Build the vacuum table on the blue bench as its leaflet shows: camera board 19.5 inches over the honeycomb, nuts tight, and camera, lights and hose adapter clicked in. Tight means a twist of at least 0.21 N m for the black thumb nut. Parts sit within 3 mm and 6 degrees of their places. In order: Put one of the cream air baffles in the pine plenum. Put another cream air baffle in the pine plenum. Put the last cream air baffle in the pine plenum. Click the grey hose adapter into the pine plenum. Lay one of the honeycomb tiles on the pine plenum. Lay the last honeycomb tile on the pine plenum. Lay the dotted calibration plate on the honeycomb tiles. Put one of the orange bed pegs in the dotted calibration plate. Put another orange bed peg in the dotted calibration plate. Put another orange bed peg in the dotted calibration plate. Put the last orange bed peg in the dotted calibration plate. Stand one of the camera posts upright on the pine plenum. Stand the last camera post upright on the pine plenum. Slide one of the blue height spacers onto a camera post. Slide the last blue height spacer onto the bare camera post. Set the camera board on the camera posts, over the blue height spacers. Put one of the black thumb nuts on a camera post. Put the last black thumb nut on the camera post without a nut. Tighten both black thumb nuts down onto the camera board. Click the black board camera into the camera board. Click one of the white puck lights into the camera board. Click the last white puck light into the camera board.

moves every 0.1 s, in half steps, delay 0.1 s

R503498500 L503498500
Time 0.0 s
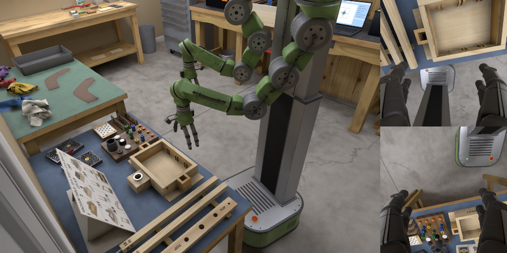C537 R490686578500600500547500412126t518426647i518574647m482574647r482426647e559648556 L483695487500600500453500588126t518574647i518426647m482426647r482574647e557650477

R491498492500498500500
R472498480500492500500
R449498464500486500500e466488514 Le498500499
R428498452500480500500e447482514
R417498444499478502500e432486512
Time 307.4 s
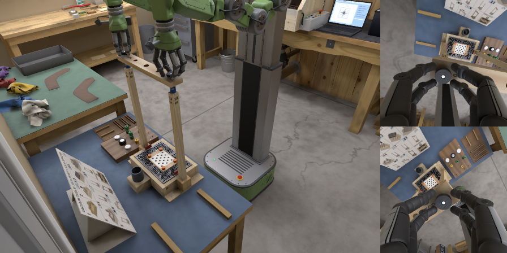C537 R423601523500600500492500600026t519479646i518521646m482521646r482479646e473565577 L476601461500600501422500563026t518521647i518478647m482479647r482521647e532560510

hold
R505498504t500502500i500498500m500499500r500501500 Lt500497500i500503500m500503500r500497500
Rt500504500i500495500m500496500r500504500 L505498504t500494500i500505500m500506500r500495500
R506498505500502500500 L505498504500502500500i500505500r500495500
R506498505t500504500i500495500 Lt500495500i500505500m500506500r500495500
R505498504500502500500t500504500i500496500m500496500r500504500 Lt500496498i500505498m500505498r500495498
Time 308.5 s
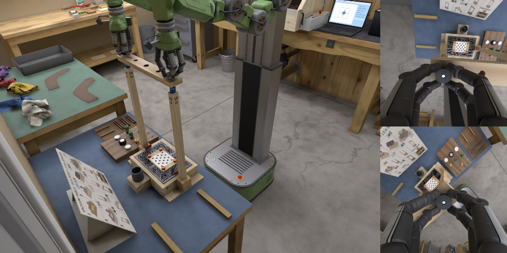C537 R424601522500600500511500599010t519487646i518513646m482514646r482487646e473564577 L476601461500600500436500577008t518512646i518488645m482488646r482512645e533561510

R505498504500610500500t499505498i500490496m500491496r500509496e498488499 L502498504500610500500t500491497i500513495m500513495r500488495e492506494
R505496504498612499500t499502499i500494497m500496498r500506497e497496497 L503498505500612500500t500494498i500509496m500510496r500491496e495496496
R503496505500612500500e497496497 L503498505499612502500t499497499i500506498m500507498r500494498e497498497
R503496505500612500500t499502499r500506497e495500496 L503498505499612502500t499499499i500504499m500504498r500497499e497498497
R505496504500612500500t499504498i500492496m500494497r500508496e495500496 L506498505500612500500t499500500i500502500m500503499r500498500e492512494
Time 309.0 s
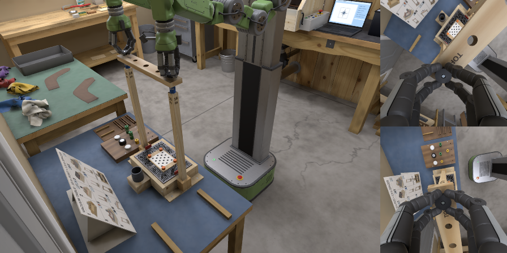C537 R424601522500600500585500553003t519490645i518509645m482510644r482489645e474561578 L476601460500600500520500598004t519509645i518489645m482490645r482510645e532563509

R505496504500612500500t499505498i500490496m500492497r500510496e497496497 L505498504500614500500t499501500i500501500m500502499r500499500e492512494
R505496504500612500500t500506497i500489495m500490496r500511495e497498497 L503498503500614500500i500500499m500501500r500500499e494500495
R503496505500612500500t500507497i500488494m500489495r500512494e497500497 L505500504500612500500t500501500i500499500m500500499r500500499e495494496
R503498505500612500500r500512495e497498497 L503500505500612500500m500499500r500501500e497496497
R503498505500614500500e495500496 L503500505500612500500i500501500m500501500r500499500e495496496
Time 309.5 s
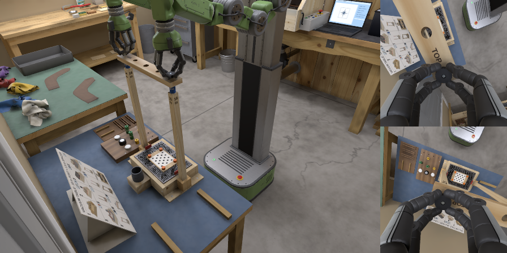C537 R424601522500600500582500442002t519490644i518508645m482509644r482489645e474561578 L476601460500600500598500519007t519511646i518488645m482489646r482512645e532564509

R503496505500614500500i500489495m500491496r500511495e495500496 L505498504500612500500t499497499i500505498m500506498r500494498
R503496505499612502500e497498497 L505498504500612500500t499495498i500508497m500508497r500492497e492508494
R503496505499612502500 L505500504500612500500e495506496
R505496504498612499500 L503498505499612502500t500497499i500505498m500506498r500494498e497504497
R505496504498612499500t499505498i500490495e494500498 L503498505499612502500i500504499m500504499r500496499e496502499
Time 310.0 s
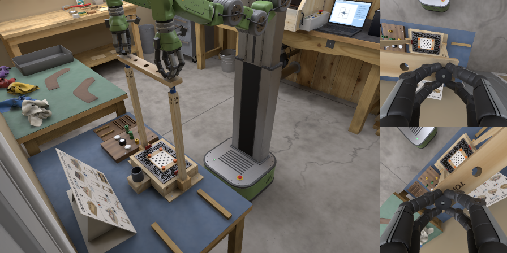C537 R424601522500600500489500401002t519490644i518508644m482509644r482489645e474560578 L476602460500600501564500424005t519510645i518489645m482490645r482511645e531564509

R505496504500612500500m500492496e492522491 L505498507500612500500t499498500i500503499e497498497
R503498505500612500500r500510496 L506498505500614500500i500502499m500503499r500497499e495500496
R502496504500612500500e497500497 L503498503500614500500t499499499i500501499m500501499r500498499e497502497
R505498504500612500500e494510495 L503500503500612500500t499500500i500501500r500499500e495498496
R505498504499612502500e495508496 L503500505499612502500i500499500m500500499e495496496
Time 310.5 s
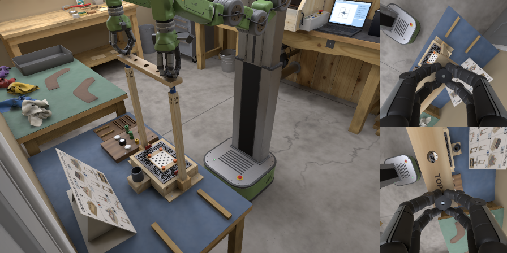C537 R424601522500600500408500462002t519490644i518508644m482509644r482489645e474560578 L476601461500600500464501407006t519511646i518488645m482489646r482512645e532564509

R505498504499612502500e497502497 L503498505499612502500i500501500m500502500e498498499
R505498504500614500500e497494497 L503498505500612500500t500499499i500502499m500503499r500498499
R505496504500614500500e497492497 L503500505500612500500m500502499e492506494
R505496504500604500500 L503500505500604500500i500501500r500499500
R505496504500564500500 L505498504500566500500i500502499m500502499r500498499
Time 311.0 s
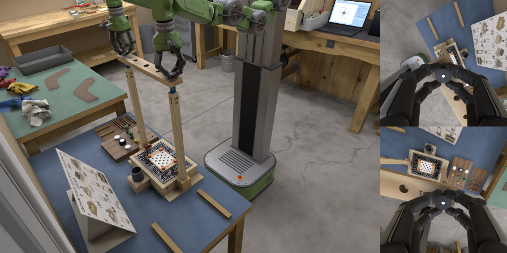C537 R424602523500600500422500563002t519490644i518508644m482510644r482489645e474561578 L476602461500600500401500487007t519511645i518488645m482489646r482511645e531564509

R505496504499522502500 Lt499497499i500507498m500507498r500494498
Lt499495498i500509496m500510496r500491496
R505496504500500500500 L503498505499500502500t499494498i500510496
Lt499495499i500508497r500492497
Lt499497499i500506498m500507498r500494498
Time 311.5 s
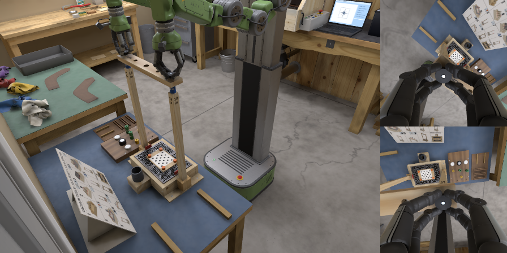C537 R424602522500600500443500582002t519490644i518508644m482510644r482489645e475559579 L476602460500600500401500516005t519510645i518489645m482490645r482510645e531566509

Rt499504498i500491496m500492497r500509496 Lm500506498r500495498
Rt499501500i500496498m500497499r500505498 Lt500501499i500502499m500502499r500499499
R505496504500496500500t499494501i500505500m500505501r500496500 L503498505500496500500t500507501i500496501m500495501r500505501
R505496504500488500500t500490502i500511502m500510502r500491502 L503498505500488500500t500510501i500491501m500491501r500510501
R505496504500476500500t500489502i500512502m500511502r500490502e494512495 L505498504500476500500t499510501i500491501m500490501r500510501e495502496
R503498505500440500500t500492502i500511502m500510502r500491502 L505498504500440500500i500491501m500491501r500508501
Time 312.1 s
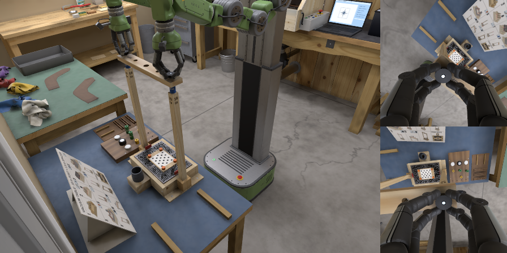C537 R424601522500600500440500580012t518485645i518513645m482514645r482486645e474558578 L476602461500600500401500512014t519515646i518485646m482486646r482514646e531565509

R503500505500404500500t500497501i500505501m500504501r500496501 L505498504500404500500i500496500m500496500r500503500
R502500504500388500500i500501500 L503496503500388500500i500499500m500499500r500501500
R503502505500386500500m500499500 L505498504500386500500i500501500
R503500505500386500500 L503498505500386500500
R503498505500386500500e495502496 L505500504500386500500
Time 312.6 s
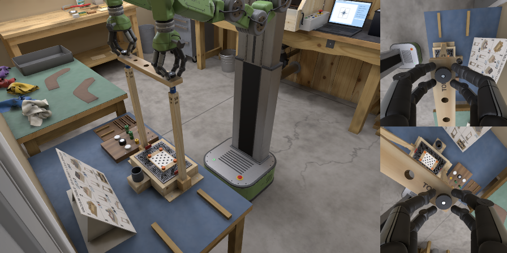C537 R424601522500600500400500508028t519478647i518522647m482522647r482479647e473564577 L476601461500600500426500433027t518521646i518478646m482478647r482521646e533560510

R503498505500386500500 L503498503500386500500
R503500505500386500500e496500499 L505498504500386500500e491530492
R503504505500386500500e497498497 L503502505500386500500
R502496504500386500500 L500498503500386500500
R502494504500386500500 L502494504500386500500
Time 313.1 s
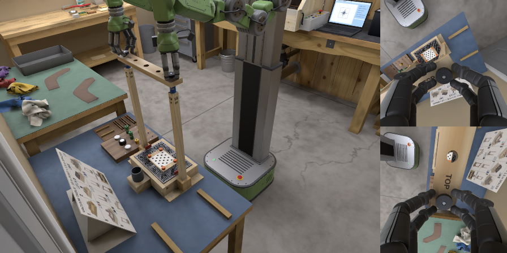C537 R424602523500600500447500415027t519478647i518522647m482521647r482479647e473564577 L476602461500600500525500403026t518521646i518479646m482479647r482521646e533560510

R503500505500386500500 L506500505500386500500
R505498504499386502500e503486503 L505498504500386500500e488534490
R506498505500386500500 L503500503500386500500e486532489
R505498504502384501500e497494497 L503500503500386500500e492510494
R502498504500386500500 L502498504500384500500e495500496
